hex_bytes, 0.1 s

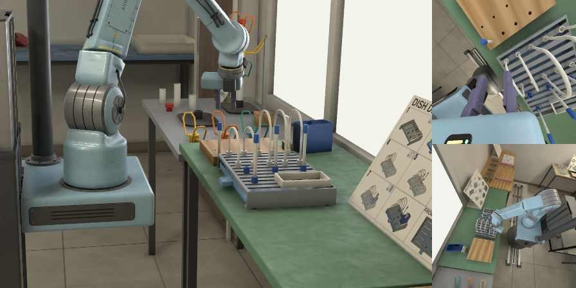R 50 379 1908, 4 96 28, 99 0 -14, 30. Base. Camera 538, 1 25 97, 100 -2 0

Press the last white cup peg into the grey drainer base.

8A07B08AA8177FA7A396C800800800
